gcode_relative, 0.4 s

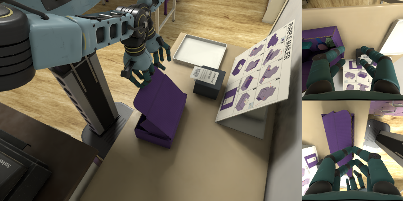R 331 0 1036, 5 1 -100, -96 -27 -5, 0, tips 18 -7 131, 19 5 131, -19 10 132, -19 -1 129. L 297 173 958, 39 10 -92, -14 99 5, 35, tips 19 26 131, 19 -25 131, -19 -26 131, -19 26 131. Base. Camera 626 -309 1535, -36 43 -83, 80 59 -5

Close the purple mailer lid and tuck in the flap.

T1 G91 G1 X-6.2 Y-1.8 Z-6.4 A1.6 B-7.5 C0.1 S0.0
T2 G91 G1 X61.1 Y28.6 Z-2.4 A9.0 B6.9 C-27.4 S35.8
